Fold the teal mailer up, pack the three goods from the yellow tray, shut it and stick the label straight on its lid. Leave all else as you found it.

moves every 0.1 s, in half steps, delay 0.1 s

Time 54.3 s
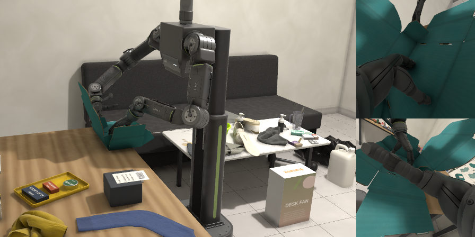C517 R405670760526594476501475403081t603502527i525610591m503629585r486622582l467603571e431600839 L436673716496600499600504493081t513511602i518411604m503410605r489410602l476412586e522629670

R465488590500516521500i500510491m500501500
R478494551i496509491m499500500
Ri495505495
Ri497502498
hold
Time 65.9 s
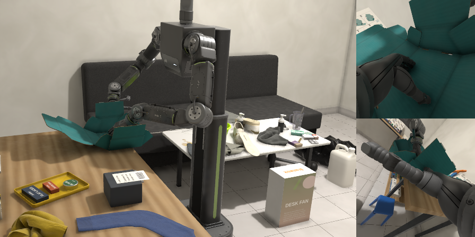C517 R420670762503595469508468405081t603501527i525627572m503629585r485621582l468604571e450602852 L436672715496594533600506493081t513511602i518411604m505413605r489409602l476412586e525625662

R525500425534490504500i495488515e440510454 Lr500504501
R515500451526494504500i497494508m501500501e460506467 Lm496498501
Ri500500501m502499502 Lm495498501
Ri501503497m502500500 Lm495497501
Ri501502497m503501498 Lr500503502
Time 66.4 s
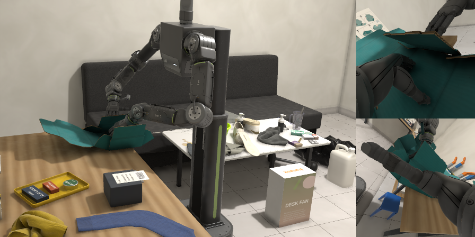C517 R423669754502598482513482402081t603501527i522619583m502628587r485621582l468604571e442603847 L436672716496594533600506493081t512511602i518411604m504413606r489411602l476412586e525625662

Rm505503496 Lm496496500
Rm506504496
Rm507505494 Lt501495501m496496500
Rm508505494 Lm497497500r500502500
hold
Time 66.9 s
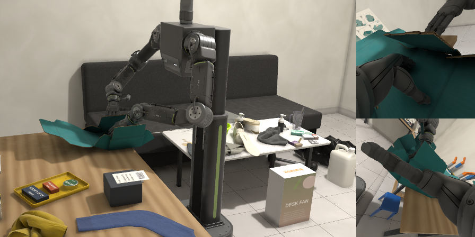C517 R423669753502598482513482402081t603501527i522620581m504630584r485621582l468604571e442603847 L436672715496595532600506493081t512511602i518411604m503411606r490411603l476412586e525625662

Rm507501497 Lr499501500
Rm505504494
Rm504505492 Lm498497500
Rm503505492
R495500512500500500500m501505492
